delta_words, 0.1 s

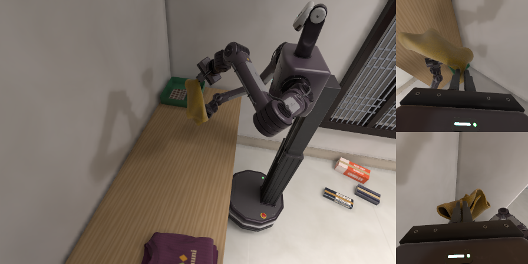R 14 813 975, -50 -36 -78, 78 20 -59, 3. L 20 515 891, -41 70 58, -58 -69 43, 10. Base. Camera 1145, 2 70 71, 100 -2 0

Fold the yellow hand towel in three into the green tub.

R up 7 away 10 tipaway 7 cw 2 close 3 L left 14 down 19 near 22 tipaway 2 ccw 1 tipright 2 close 4 B500500500
